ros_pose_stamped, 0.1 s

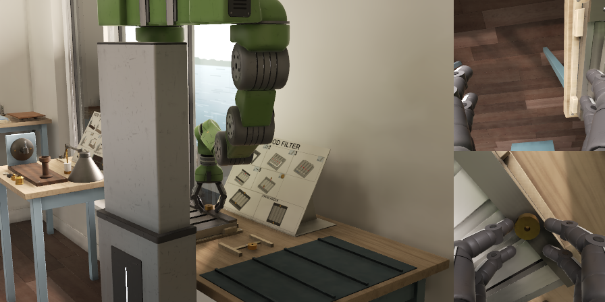R 319 281 56, 0 0 -100, 77 -64 0, 34, tips 18 -25 147, 18 25 147, -18 25 146, -18 -25 146. L 270 553 148, 0 0 -100, -23 -97 0, 126, tips 18 74 147, 18 -74 147, -18 -74 147, -18 74 147. Base. Camera -861 -1152 626, 65 74 -20, 75 -66 0
right_pose: {position: {x: 0.3185, y: 0.2814, z: 0.0565}, orientation: {x: -0.905, y: -0.425, z: -0.001, w: 0.001}}
right_gripper: {position: 0.0344}
right_thumb: {thumb_x: 0.0185, thumb_y: -0.0252, thumb_z: 0.1465}
right_index: {index_x: 0.0184, index_y: 0.0252, index_z: 0.1466}
right_middle: {middle_x: -0.0184, middle_y: 0.0246, middle_z: 0.1461}
right_ring: {ring_x: -0.0184, ring_y: -0.0252, ring_z: 0.1463}
left_pose: {position: {x: 0.2699, y: 0.5527, z: 0.1479}, orientation: {x: -0.993, y: 0.116, z: -0.001, w: 0.000}}
left_gripper: {position: 0.1261}
left_thumb: {thumb_x: 0.0184, thumb_y: 0.0740, thumb_z: 0.1466}
left_index: {index_x: 0.0184, index_y: -0.0741, index_z: 0.1465}
left_middle: {middle_x: -0.0184, middle_y: -0.0741, middle_z: 0.1465}
left_ring: {ring_x: -0.0184, ring_y: 0.0741, ring_z: 0.1465}
base: {forward: 0.0000, left: 0.0000, turn_left: 0.000}

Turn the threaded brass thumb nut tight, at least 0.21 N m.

right_pose: {position: {x: 0.3174, y: 0.2823, z: 0.0566}, orientation: {x: -0.916, y: -0.401, z: -0.001, w: 0.001}}
right_gripper: {position: 0.0233}
right_thumb: {thumb_x: 0.0185, thumb_y: -0.0172, thumb_z: 0.1465}
right_index: {index_x: 0.0184, index_y: 0.0167, index_z: 0.1466}
right_middle: {middle_x: -0.0184, middle_y: 0.0176, middle_z: 0.1461}
right_ring: {ring_x: -0.0184, ring_y: -0.0172, ring_z: 0.1463}
left_pose: {position: {x: 0.2700, y: 0.5527, z: 0.1479}, orientation: {x: -0.993, y: 0.116, z: 0.000, w: 0.000}}
base: {forward: 0.0001, left: 0.0000, turn_left: 0.000}
